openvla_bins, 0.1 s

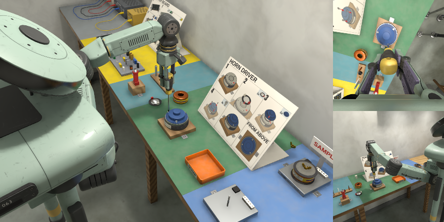R 8 -122 1274, 0 78 62, -69 45 -57, 31. Base. Camera 924, 0 -79 -62

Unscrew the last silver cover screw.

128 128 128 128 92 101 0 128 128 128
